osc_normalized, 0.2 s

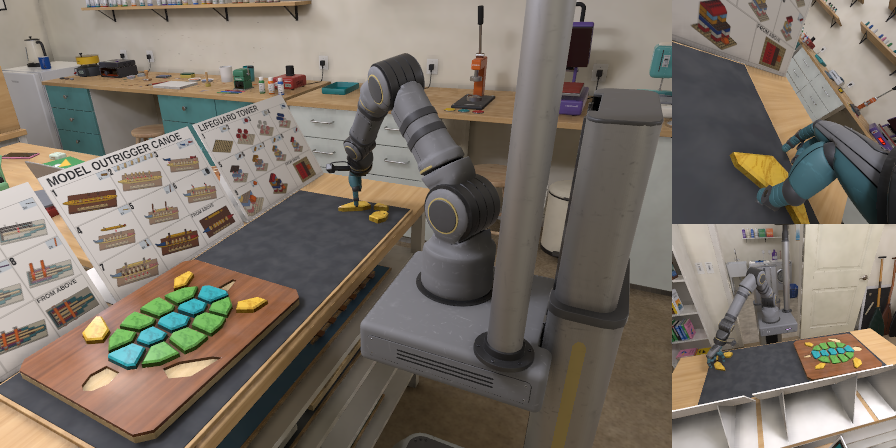R 445 -351 44, 0 0 -100, 45 -90 0, 37, tips 12 5 104, 12 73 106, 5 37 63. Base. Camera -137 804 589, 44 -78 -44, -88 -47 -4

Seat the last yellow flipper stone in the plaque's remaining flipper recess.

[0.000, 0.003, -0.029, 0.000, 0.000, 0.000, 0.10, 0.000, 0.014, 0.000, 0.000, 0.000, 0.000, 0.000, 0.000, 0.000, 0.000, 0.000, 0.000]
